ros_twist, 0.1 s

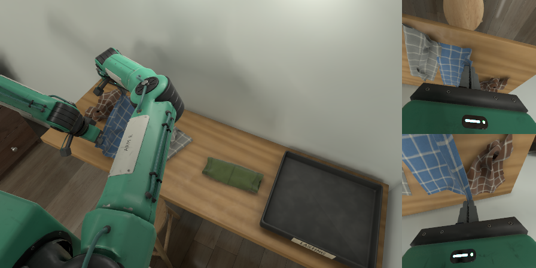R 743 145 150, 30 15 -94, 4 98 17, 2. L 521 144 104, 30 -5 -95, 11 99 -2, 2. Base. Camera 85 -393 927, 57 18 -80, 31 -95 0

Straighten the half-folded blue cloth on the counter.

right_twist: {linear: {x: 0.005, y: 0.015, z: -0.081}, angular: {x: 0.04, y: 0.10, z: -0.09}}
right_gripper: {position: 0.006}
left_twist: {linear: {x: 0.012, y: 0.040, z: -0.024}, angular: {x: 0.00, y: 0.00, z: 0.00}}
left_gripper: {position: 0.000}
cmd_vel: {linear: {x: 0.000, y: 0.000}, angular: {z: 0.00}}
